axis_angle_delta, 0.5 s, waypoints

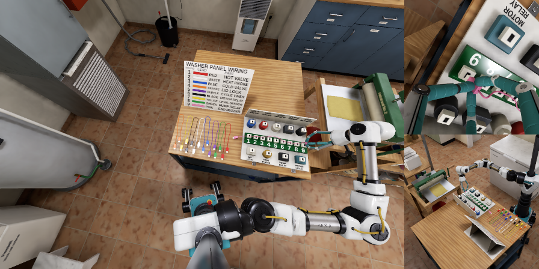R 336 -697 77, 16 20 -97, 31 92 24, 5, tips 0 -1 198, 11 6 200, -12 6 200. Base. Head -11 69. Camera 213 -23 886, 35 -6 -93, -19 -98 -1

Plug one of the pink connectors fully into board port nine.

position: 0.0 0.2 -0.8; rotation: 0.65 0.76 -0.01 0.1; gripper: 0.8; thumb: 0.0 0.2 -0.1; index: -2.7 -0.5 -1.1; middle: 2.6 -0.6 -1.1
base: 0.0 0.0 0.0
